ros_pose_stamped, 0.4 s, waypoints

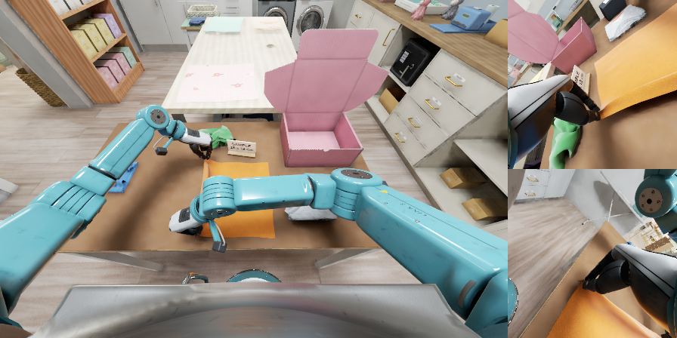R 274 173 859, 0 0 -100, -1 100 0, 0, tips 15 39 125, 16 52 126, 6 45 63. L 555 184 862, 1 1 -100, -32 95 0, 0, tips 12 -41 124, 18 -51 126, 7 -45 63. Base. Head 0 54. Camera 137 0 1365, 58 0 -81, 0 -100 0
right_pose: {position: {x: 0.2736, y: 0.1730, z: 0.8592}, orientation: {x: 0.004, y: -1.000, z: 0.000, w: 0.001}}
right_gripper: {position: 0.0000}
right_thumb: {thumb_x: 0.0147, thumb_y: 0.0390, thumb_z: 0.1253}
right_index: {index_x: 0.0164, index_y: 0.0522, index_z: 0.1257}
right_middle: {middle_x: 0.0065, middle_y: 0.0449, middle_z: 0.0627}
left_pose: {position: {x: 0.5551, y: 0.1839, z: 0.8617}, orientation: {x: -0.164, y: 0.986, z: 0.003, w: 0.003}}
left_gripper: {position: 0.0000}
left_thumb: {thumb_x: 0.0117, thumb_y: -0.0409, thumb_z: 0.1245}
left_index: {index_x: 0.0176, index_y: -0.0511, index_z: 0.1256}
left_middle: {middle_x: 0.0067, middle_y: -0.0446, middle_z: 0.0632}
base: {forward: 0.0000, left: 0.0000, turn_left: 0.000}
head: {pan: -0.002, tilt: 0.949}

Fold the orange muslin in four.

right_pose: {position: {x: 0.2746, y: 0.1543, z: 0.8787}, orientation: {x: 0.004, y: -1.000, z: 0.001, w: 0.002}}
right_thumb: {thumb_x: 0.0170, thumb_y: 0.0598, thumb_z: 0.1173}
right_index: {index_x: 0.0203, index_y: 0.0331, index_z: 0.1183}
right_middle: {middle_x: 0.0065, middle_y: 0.0445, middle_z: 0.0631}
left_pose: {position: {x: 0.5548, y: 0.1630, z: 0.8816}, orientation: {x: -0.164, y: 0.987, z: 0.002, w: 0.003}}
left_thumb: {thumb_x: 0.0165, thumb_y: -0.0598, thumb_z: 0.1174}
left_index: {index_x: 0.0199, index_y: -0.0331, index_z: 0.1177}
left_middle: {middle_x: 0.0067, middle_y: -0.0446, middle_z: 0.0631}
